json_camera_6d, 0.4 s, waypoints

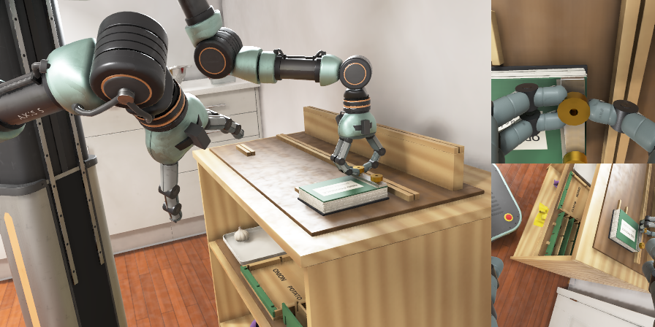R -60 8 638, 22 46 86, 51 -81 30, 126, tips 0 -75 146, 12 74 147, -12 74 147. L 264 23 1050, 10 95 28, 95 -17 25, 14, tips 0 19 129, 12 -13 131, -12 -12 130. Base. Camera 390, -10 -96 -28
{"right": {"position": [-0.060, 0.008, 0.638], "rotation": [-0.829, -0.376, 0.414, 0.513, -0.806, 0.296], "gripper": 0.126, "thumb": [0.000, -0.075, 0.146], "index": [0.012, 0.074, 0.147], "middle": [-0.012, 0.074, 0.147]}, "left": {"position": [0.264, 0.023, 1.050], "rotation": [-0.285, -0.247, 0.926, 0.954, -0.169, 0.248], "gripper": 0.014, "thumb": [0.000, 0.019, 0.129], "index": [0.012, -0.013, 0.131], "middle": [-0.012, -0.012, 0.130]}, "base": [0.000, 0.000, 0.000]}

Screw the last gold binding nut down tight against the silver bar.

{"right": {"position": [-0.060, 0.008, 0.638], "rotation": [-0.829, -0.376, 0.413, 0.512, -0.807, 0.295], "gripper": 0.126, "thumb": [0.000, -0.075, 0.146], "index": [0.012, 0.074, 0.147], "middle": [-0.012, 0.074, 0.147]}, "left": {"position": [0.264, 0.023, 1.049], "rotation": [-0.129, -0.272, 0.954, 0.987, -0.128, 0.097], "gripper": 0.021, "thumb": [0.000, 0.023, 0.130], "index": [0.012, -0.017, 0.131], "middle": [-0.012, -0.017, 0.131]}, "base": [0.000, 0.000, 0.000]}
